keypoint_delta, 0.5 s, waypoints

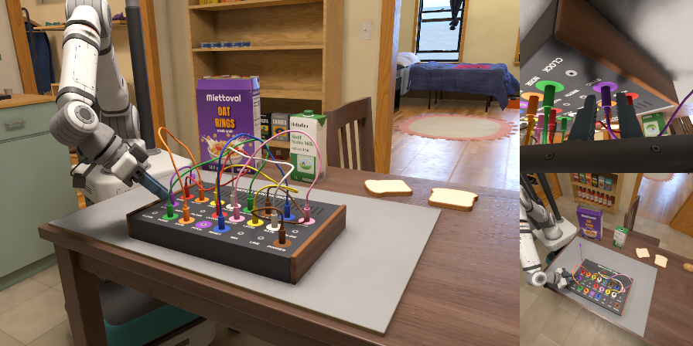R -221 302 834, 63 74 24, -36 0 93, 22. Base. Camera 392, -1 30 95, 100 3 0

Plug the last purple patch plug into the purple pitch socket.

R436397489464527495481513499 B500500500
